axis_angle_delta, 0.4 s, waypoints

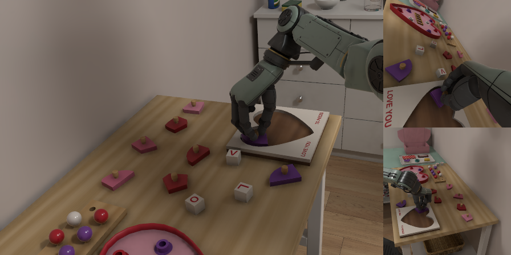R 457 -101 42, 0 0 -100, 51 86 0, 4, tips 20 44 148, 31 69 150, 8 65 150, -14 48 76. Base. Camera -21 588 561, 61 -61 -51, -75 -65 -13

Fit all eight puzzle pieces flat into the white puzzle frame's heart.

position: -0.1 0.0 2.2; rotation: -0.02 -0.02 1.00 0.5; gripper: 0.0; thumb: 0.0 0.6 -0.1; index: -0.1 -0.3 -0.1; middle: 0.0 -0.2 -0.1; ring: 0.0 0.1 -0.5
base: 0.0 0.0 0.0
